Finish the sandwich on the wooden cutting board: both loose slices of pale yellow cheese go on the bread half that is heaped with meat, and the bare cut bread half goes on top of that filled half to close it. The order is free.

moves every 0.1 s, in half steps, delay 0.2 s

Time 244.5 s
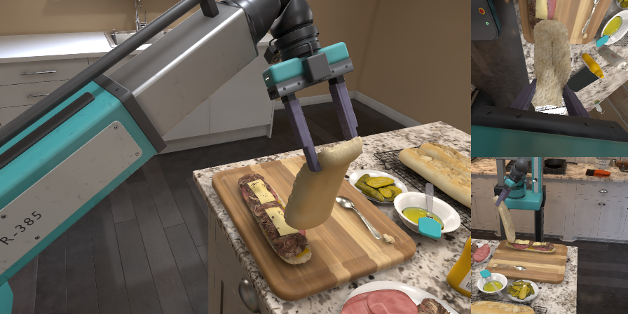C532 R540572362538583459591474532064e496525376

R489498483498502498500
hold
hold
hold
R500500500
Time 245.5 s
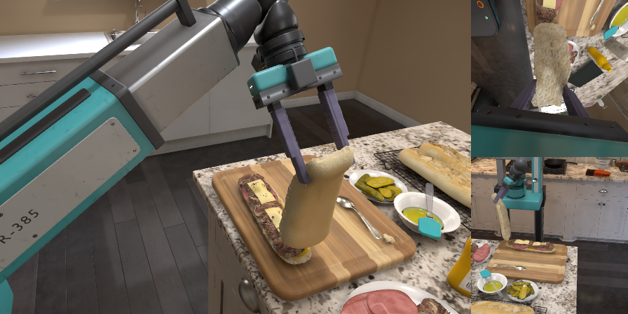C532 R536572358539582457591473531064e492526373

hold
hold
R500510492
R499522484
R499526482
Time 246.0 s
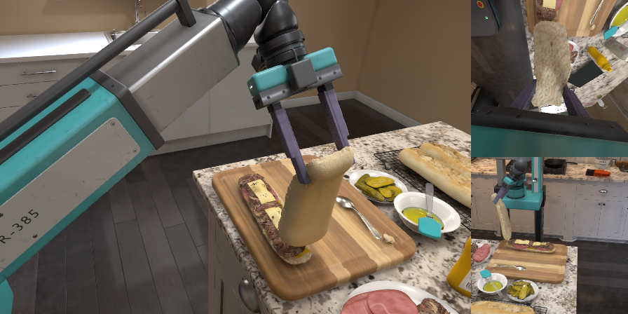C532 R536572357539582457591473531064e492526373

R499514490
R500504498
hold
R500500500
R500504496
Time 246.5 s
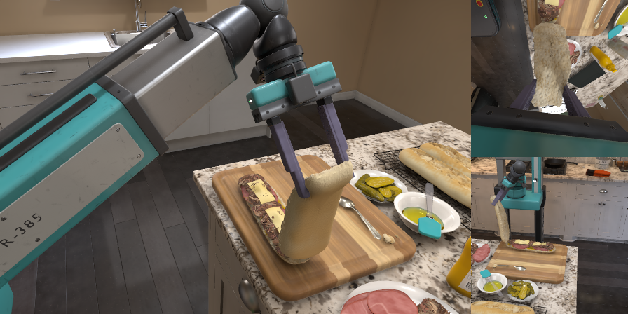C532 R536576355539582457591473531064e492530370

R499520488
R497534486
R492542502502500500500
R484536529504498500500
R478518559506498502500
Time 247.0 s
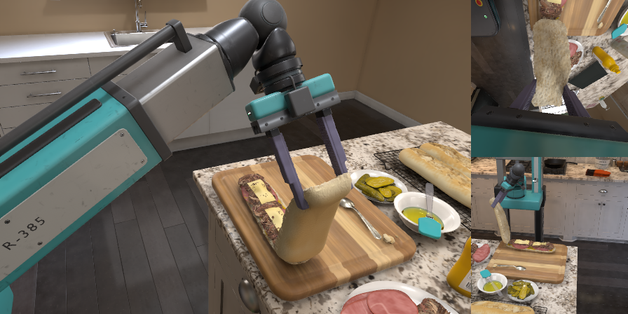C532 R536583353539582458591473531064e491536368

R473500578508498504500
R473494588508498504500
R473494588508498504500
R475498590510496505500
R480502591513496509500
